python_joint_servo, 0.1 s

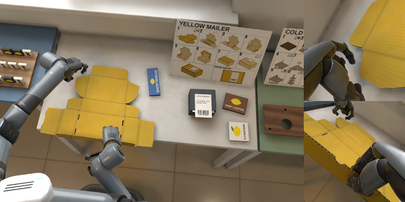R joints -17 16 -49 133 -18 -74 41, 371 -27 97, 0 18 -98, 99 12 2, 0, tips 17 35 122, 24 49 125, 6 48 124, -13 46 120. L joints 46 30 -42 61 55 -58 -8, 693 185 31, -14 10 -98, -82 55 17, 28, tips 17 -16 108, 27 -77 109, 6 -44 75, -13 -40 67. Torso joints 629. Base. Camera 88 -239 1298, 37 3 -93, 10 -99 1
right.servo_j([-0.300, 0.273, -0.847, 2.330, -0.313, -1.297, 0.707])
right.gripper.move(0.000)
right.move_thumb(0.017, 0.035, 0.122)
right.move_index(0.024, 0.049, 0.125)
right.move_middle(0.006, 0.048, 0.124)
right.move_ring(-0.013, 0.046, 0.120)
left.servo_j([0.797, 0.517, -0.731, 1.063, 0.951, -1.008, -0.135])
left.gripper.move(0.028)
left.move_thumb(0.017, -0.016, 0.108)
left.move_index(0.027, -0.077, 0.109)
left.move_middle(0.006, -0.044, 0.075)
left.move_ring(-0.013, -0.040, 0.067)
torso.move(0.629)
base.move(0.000, 0.000, 0.000)

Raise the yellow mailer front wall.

right.servo_j([-0.300, 0.273, -0.846, 2.330, -0.310, -1.296, 0.706])
right.move_thumb(0.022, 0.067, 0.106)
right.move_index(0.022, 0.026, 0.112)
right.move_middle(0.006, 0.036, 0.118)
right.move_ring(-0.012, 0.045, 0.119)
left.servo_j([0.792, 0.515, -0.732, 1.062, 0.948, -1.002, -0.135])
left.gripper.move(0.029)
left.move_index(0.026, -0.077, 0.109)
